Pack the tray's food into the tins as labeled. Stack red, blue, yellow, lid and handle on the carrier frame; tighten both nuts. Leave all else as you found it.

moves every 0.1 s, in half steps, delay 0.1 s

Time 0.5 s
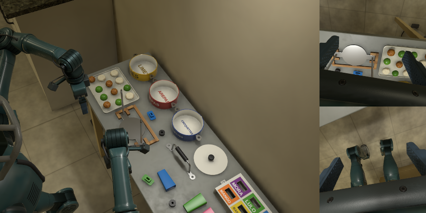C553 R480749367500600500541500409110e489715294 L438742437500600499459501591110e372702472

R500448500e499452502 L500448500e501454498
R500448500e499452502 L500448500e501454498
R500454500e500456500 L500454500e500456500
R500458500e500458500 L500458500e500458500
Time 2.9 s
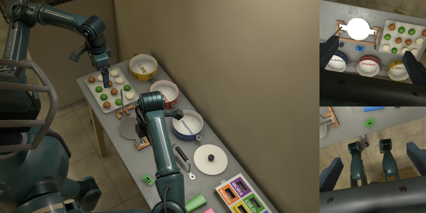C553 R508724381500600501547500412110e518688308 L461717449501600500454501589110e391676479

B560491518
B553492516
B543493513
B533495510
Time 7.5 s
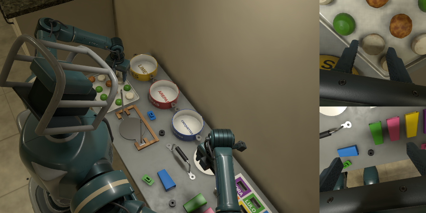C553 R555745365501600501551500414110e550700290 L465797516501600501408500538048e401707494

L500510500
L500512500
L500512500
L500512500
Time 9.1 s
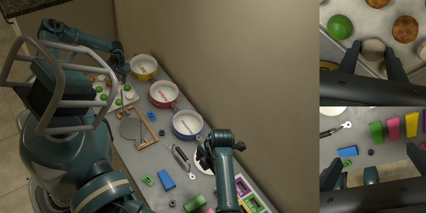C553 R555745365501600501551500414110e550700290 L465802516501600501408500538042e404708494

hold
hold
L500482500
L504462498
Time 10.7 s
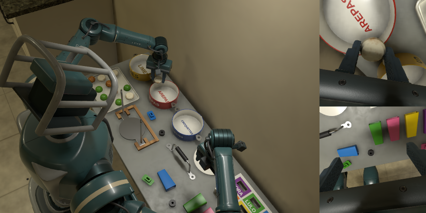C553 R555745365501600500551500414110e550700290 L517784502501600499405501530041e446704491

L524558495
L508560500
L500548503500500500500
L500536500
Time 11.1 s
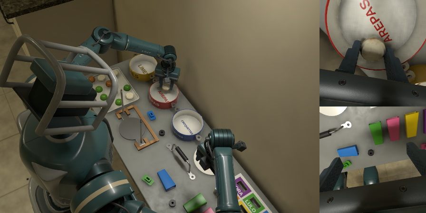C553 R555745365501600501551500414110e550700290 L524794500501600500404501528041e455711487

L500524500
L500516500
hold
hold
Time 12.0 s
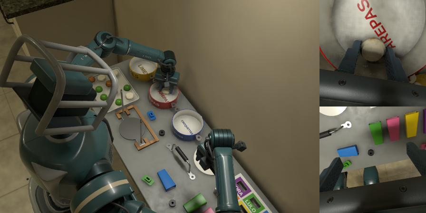C553 R555745365501600501551500414110e550700290 L524801500501600500404501529046e456715486

hold
L500498500
L500482500
L500460500
L494434500500494500500e484458512
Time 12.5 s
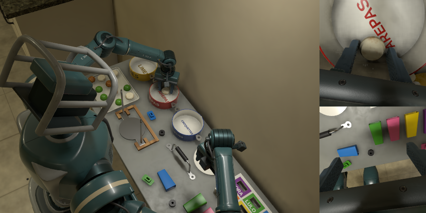C553 R555745365501600500551500414110e550700290 L524799500501600500404501529049e456714486

L483422504500486500503e470446519
L457440509500474500500
L426468516500462500500
L398492524500454500500
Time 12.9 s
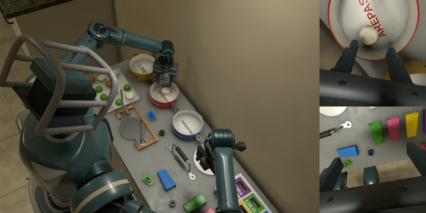C553 R555745365501600501551500414110e550700290 L520785501501600500402501519049e449705490

L382502529500448500500
L375508530500444500500
L374510529500442500500
L375510527499442501500
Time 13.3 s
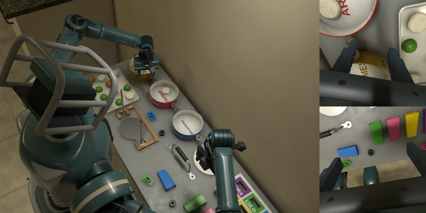C553 R555745365501600501551500414110e550700290 L496785507502600501402502482052e426702495

L377510529499442501500
L374510529500442500500
L374512529500444500500
L377512529499446501500
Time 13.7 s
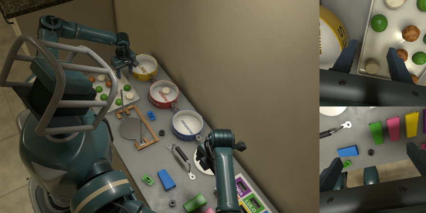C553 R555745365501600501551500414110e550700290 L470787513501600501418502443052e401704494

L384516527499452501500
L412530520500462500500
L445542513500474500500
L475544507
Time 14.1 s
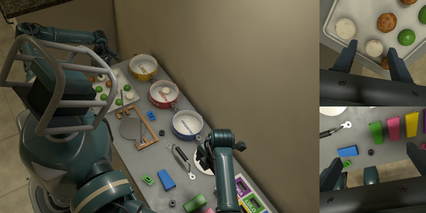C553 R555745365501600501551500414110e550700290 L446791518502600501443501418052e383708487

L492538503501496501500
L500520500
hold
hold
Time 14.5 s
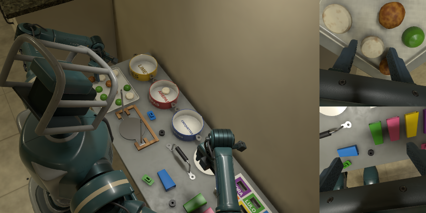C553 R555745365501600501551500414110e550700290 L442799519501600501448501415052e383708487

L500500500
L500504500
L500510500
L501512501
L501512501
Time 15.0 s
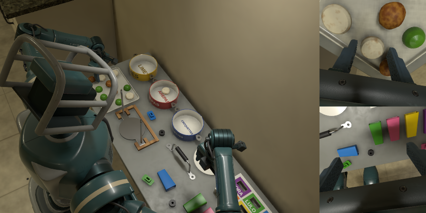C553 R555745365501600501551500414110e550700290 L442800519501600501448502415052e384708487

L500510500
L499510499
hold
hold
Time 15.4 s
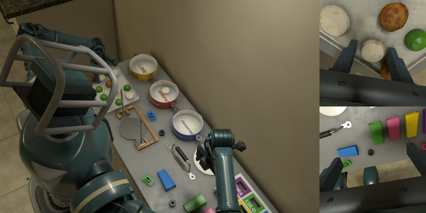C553 R555745365501600501551500414110e550700290 L443802519501600501448502415052e385708488

hold
L500500500500500500497
hold
hold
L500500500500500500497
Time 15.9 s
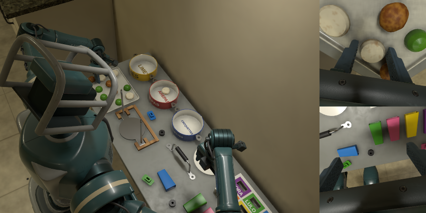C553 R555745365501600501551500414110e550700290 L443802519501600501448501415049e385708488

hold
L500500500500500500497
hold
L500500500500500500497
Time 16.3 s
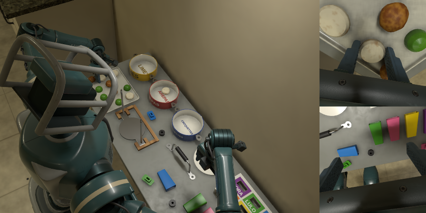C553 R555745365501600501551500414110e550700290 L443802519501600501448501415043e385708488

hold
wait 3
L500482500
L503462500
L512442495500496500500
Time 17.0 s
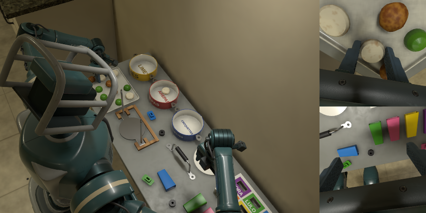C553 R555745365501600500551500414110e550700290 L443801519501600501448501415041e384708488

L529434489500494500500
L563448478500490500500
L593468468499488501500
L614482460499486501500
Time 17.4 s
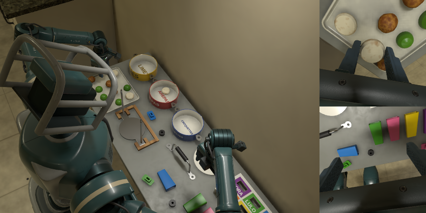C553 R555745365501600501551500414110e550700290 L449789517501600501451502413041e384708487

L618488459499486499500
L621490456499486499500
L621490456500484500500
L620488457500484500500
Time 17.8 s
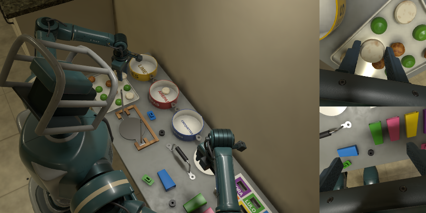C553 R555745365501600500551500414110e550700290 L474786508501600500461501408041e404706494

L622486457501486499500
L620490457500486497500
L611496460499486499500e608498487
L585518469500490500500e587504484
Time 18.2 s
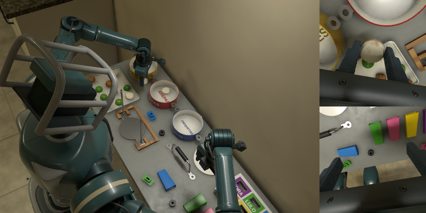C553 R555745365501600500551500414110e550700290 L500783499501600500471501404041e427705495

L556540480501494499500
L526560492
L510562498
L500552500500500500500
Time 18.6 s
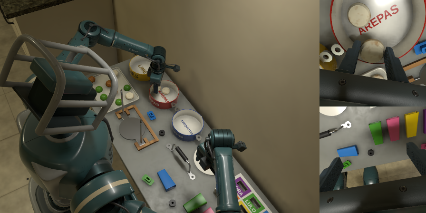C553 R555745365501600501551500414110e550700290 L513791494501600500476500403041e442708492

L499536501
L500524500
L500516500
hold
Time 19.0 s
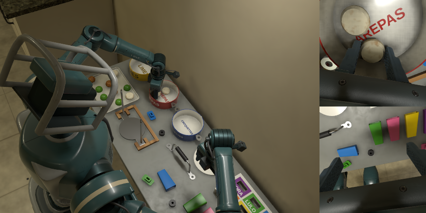C553 R555745365501600501551500414110e550700290 L513799494501600500476500403041e444713491

L499502501
hold
hold
L500500500500500500508
hold
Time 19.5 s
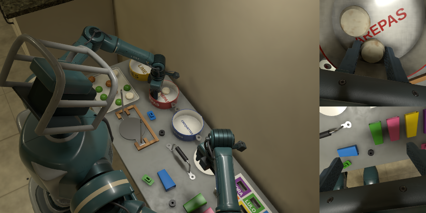C553 R555745365501600501551500414110e550700290 L513800494501600500476500403041e444713491

hold
hold
L500498500
L500484500
L500464500
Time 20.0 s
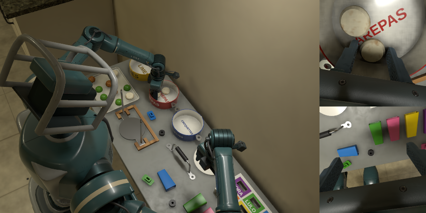C553 R555745365501600501551500414110e550700290 L513800494501600500476500403049e444713491

L497440500
L490428499
L469442499
L445466496
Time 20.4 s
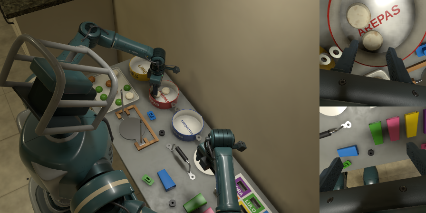C553 R555745365501600501551500414110e550700290 L512789494501600500476501403049e440708493

Re500500500 L416494494e423484514
L398512491
L390524490
L399530492
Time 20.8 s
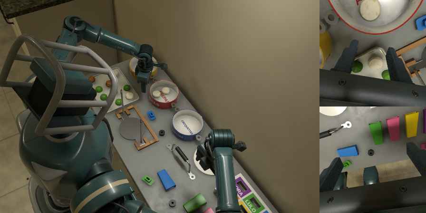C553 R555745365501600501551500414110e550700290 L496786493501600500476501403049e424705496

L426540495
L457546496
L480544498
L492534500
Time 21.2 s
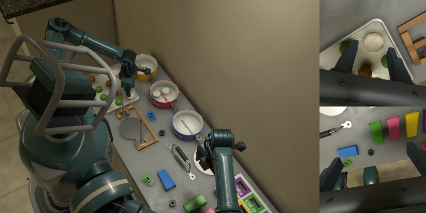C553 R555745365501600501551500414110e550700290 L480794491501600500476501403049e411707495

L499520501
hold
hold
hold
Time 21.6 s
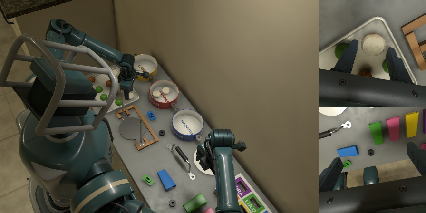C553 R555745365501600501551500414110e550700290 L479799492501600500476501403049e411709495

L500502500500500500497
L500506500
L500510500
L501512499
L501512499
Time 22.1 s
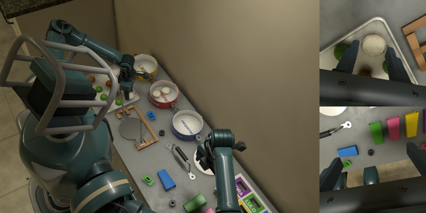C553 R555745365501600501551500414110e550700290 L479800492501600500476501403046e412709495

L500510500
L499508501
hold
hold
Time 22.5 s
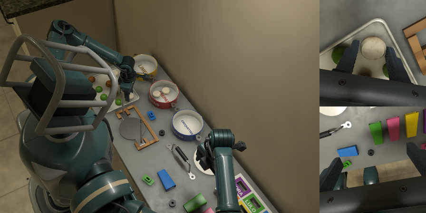C553 R555745365501600501551500414110e550700290 L479802492501600500476501403046e413710496

L500500500500500500497
L500500500500500500496
hold
L500500500500500500497
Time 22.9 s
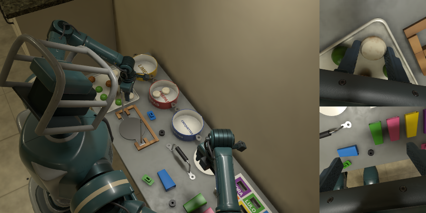C553 R555745365501600501551500414110e550700290 L479802492501600500476501403042e413710495

hold
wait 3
L501482499
L504460498500504500500
L515444498500526500500
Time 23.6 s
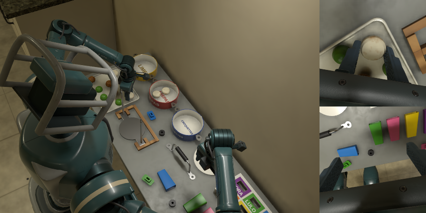C553 R555745365501600500551500414110e550700290 L479800491501600500476501403041e412710495

L531438493500552500500e516476503
L549448490501568501500e538478502
L563462487501572501500e557486503
L572474486499572501500e565490500
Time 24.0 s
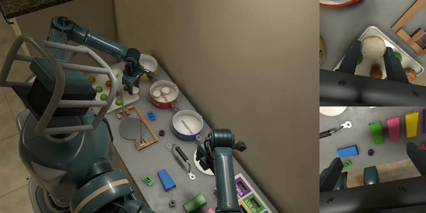C553 R555745365501600500551500414110e550700290 L487788490501600501441501419041e415706496

L573480485499574501500e571490496
L574486486500574500500e568494494
L576488485501574499500e572496489
L576492485500574500500
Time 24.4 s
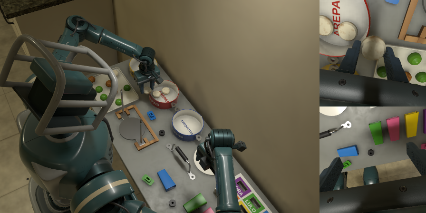C553 R555745365501600501551500414110e550700290 L502784487501600500408501461041e430704495

L573498485500572500500
L563516487500564500500
L549540490501554499500
L529556494501532499500
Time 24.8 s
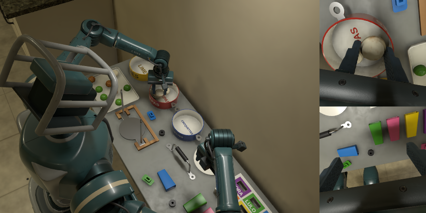C553 R555745365501600501551500414110e550700290 L517786483500600500400500509041e444705492

L510562498
L501552501500502500500
L500538500
L500524500
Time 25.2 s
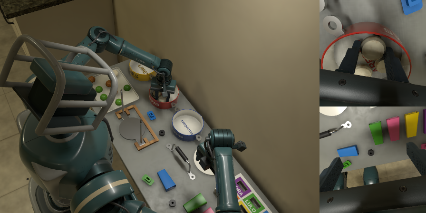C553 R555745365501600501551500414110e550700290 L519797483500600500402500518041e450712489

L500516500
L500508500
hold
hold
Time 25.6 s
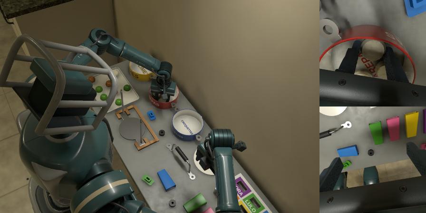C553 R555745365501600501551500414110e550700290 L519801483501600500402501518041e451714489

hold
L499500501500500500508
hold
L500500500
hold
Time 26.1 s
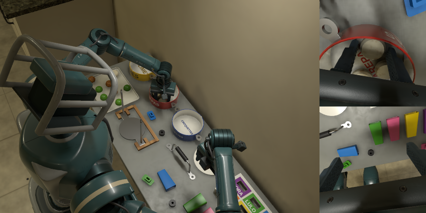C553 R555745365501600501551500414110e550700290 L519801483501600500402501518049e451714489

L500490500
L500472500
L499450501500494500500
L496430504500482500500
L486432509500464500500e475460513
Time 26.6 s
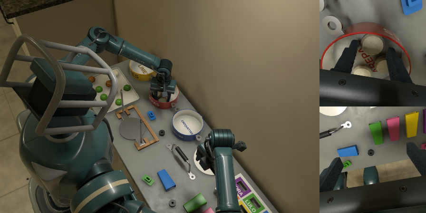C553 R555745365501600501551500414110e550700290 L519795483501600500401501517049e449711490

L473450518499444499500e464466513
L459476528500432500500
L451492534500428500500
L448500537500428500500
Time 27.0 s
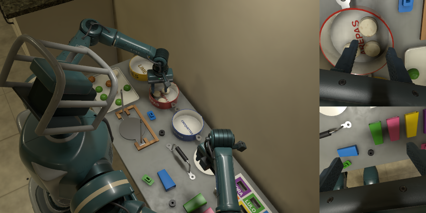C553 R555745365501600501551500414110e550700290 L514784487501600500402501481049e442705492

L448504537500430500500
L448504537499428501500
L448504537500428500500
L449504535500428500500
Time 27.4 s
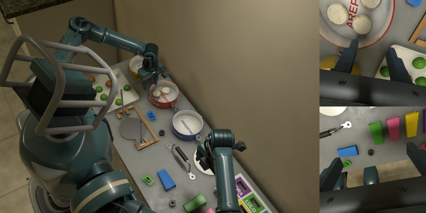C553 R555745365501600501551500414110e550700290 L503785495501600500425501434049e431705495

L449506535500428500500
L451506534500428500500e456496501
Re500498500 L451506534500428500500
L454504533500428500500
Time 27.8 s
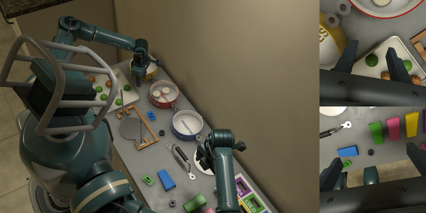C553 R555745365501600501551500414110e550700290 L492786502501600501468501405049e421705496

L452504535500428500500
L449506535500428500500
L449504535500428500500
L451504534500430500500
